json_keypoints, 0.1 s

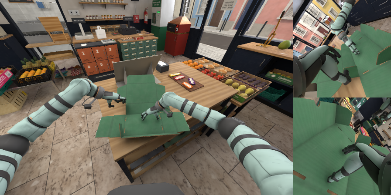R 508 -56 874, 0 2 -100, 7 100 2, 81, tips 13 -11 103, 18 89 104, 4 89 105. L 518 129 1005, 10 -19 -98, -20 96 -21, 30, tips 12 -10 91, 13 -69 91, 5 -37 63. Base. Camera 124 -4 1417, 74 -5 -67, -6 -100 1
{"right": {"points": [507.1, -57.8, 993.6, 504.3, -106.0, 872.8, 510.8, -5.6, 874.5], "thumb": [13.2, -10.8, 102.9], "index": [17.7, 88.9, 104.0], "middle": [3.6, 89.1, 105.1]}, "left": {"points": [506.2, 152.1, 1122.0, 512.9, 152.8, 999.6, 522.9, 104.9, 1010.0], "thumb": [12.3, -10.1, 90.7], "index": [12.9, -68.7, 91.0], "middle": [4.9, -36.6, 62.6]}, "base": [0.0, 0.0, 0.000]}

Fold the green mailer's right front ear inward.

{"right": {"points": [507.2, -57.1, 988.9, 503.6, -107.5, 869.0, 510.0, -7.1, 868.8], "thumb": [13.1, -11.0, 103.8], "index": [17.8, 89.7, 103.7], "middle": [5.4, 85.9, 106.2]}, "left": {"points": [490.4, 115.4, 1131.6, 487.9, 129.0, 1009.8, 496.8, 79.6, 1014.5], "thumb": [12.3, -10.0, 90.7], "index": [12.6, -68.9, 90.7], "middle": [4.7, -36.7, 62.3]}}
